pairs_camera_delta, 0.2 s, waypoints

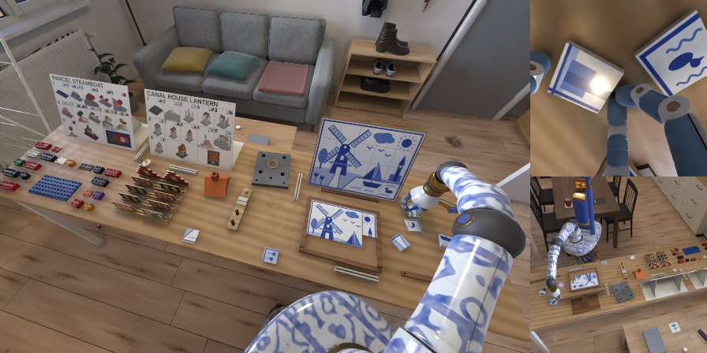R 580 136 862, 2 59 81, -95 27 -17, 40, tips 0 -71 146, 6 2 146, -6 2 146. Base. Head 45 54. Camera 789, 0 -59 -81

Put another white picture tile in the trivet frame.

position x=+0 y=+0 z=+1 grip=-19 thumb thumb_x=+0 thumb_y=+7 thumb_z=+1 index index_x=-5 index_y=-1 index_z=-2 middle middle_x=+5 middle_y=-1 middle_z=-2 | base forward=+0 left=+0 turn_left=+0.0
